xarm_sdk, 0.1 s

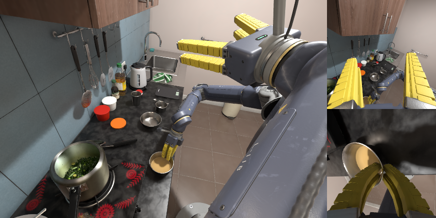R 436 -88 45, 13 37 -92, -30 -87 -39, 2. L 387 36 703, 60 -80 -7, -74 -58 35, 110. Camera 401 407 782, 14 -77 -63, -96 -25 10
right.set_servo_cartesian([436.1, -87.7, 45.1, -157.1, 0.1, -18.9])
right.set_gripper_position(15)
left.set_servo_cartesian([386.7, 36.4, 703.4, 101.4, -69.3, 25.9])
left.set_gripper_position(849)

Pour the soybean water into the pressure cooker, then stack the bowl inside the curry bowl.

right.set_servo_cartesian([436.3, -87.4, 44.8, -157.1, 0.1, -18.9])
right.set_gripper_position(3)
left.set_servo_cartesian([386.7, 36.4, 703.3, 101.5, -69.3, 25.9])
left.set_gripper_position(850)
